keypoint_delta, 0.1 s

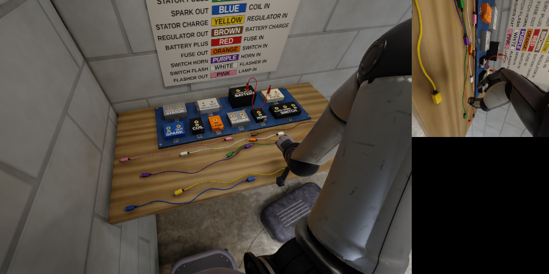R 300 517 347, 60 76 27, -40 0 92, 15, tips 13 20 105, 13 59 105, 5 36 62, -9 34 55. Base. Head -14 52. Camera 613, 0 78 62, 100 0 0

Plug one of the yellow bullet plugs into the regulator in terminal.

R522530488503502472510502484t500500500i500500500m500500500r500500499
